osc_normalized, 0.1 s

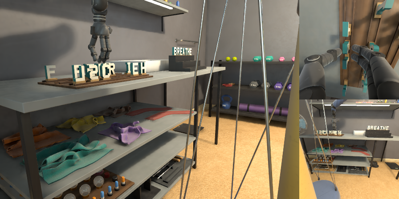R 772 17 906, 12 0 -99, -99 -8 -12, 28, tips 0 -34 176, 15 17 179, -15 17 179. Base. Camera -118 645 906, 64 -74 -21, -76 -65 -2

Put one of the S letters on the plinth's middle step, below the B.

[0.000, 0.000, 0.000, 0.000, 0.000, 0.000, 0.67, 0.000, 0.000, 0.000, 0.000, -0.011, -0.003, 0.000, -0.007, -0.001, 0.000, 0.000, 0.000]
